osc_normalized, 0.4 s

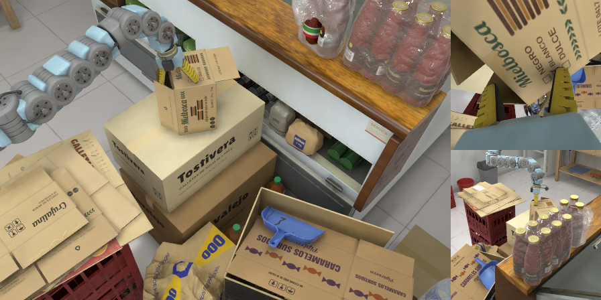R 276 701 928, 18 14 -97, 75 62 23, 92. Camera 1146 54 1957, -43 43 -80, 70 72 1

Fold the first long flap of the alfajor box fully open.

[0.067, -0.061, -0.003, -0.002, 0.000, 0.416, -1.00]
